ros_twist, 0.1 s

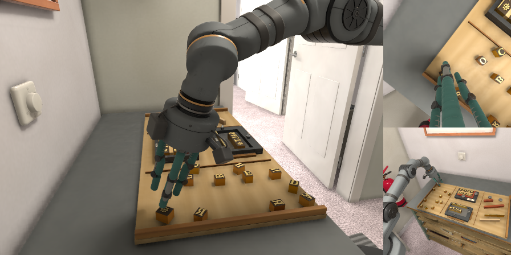R 757 269 869, 33 -8 -94, 7 -99 11, 41. Base. Camera 653 690 1182, 10 -92 -37, -100 -9 -3

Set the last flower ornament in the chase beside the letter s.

twist: {linear: {x: 0.014, y: 0.040, z: -0.005}, angular: {x: -0.01, y: -0.06, z: 0.09}}
gripper: {position: 0.041}
cmd_vel: {linear: {x: 0.000, y: 0.000}, angular: {z: 0.00}}
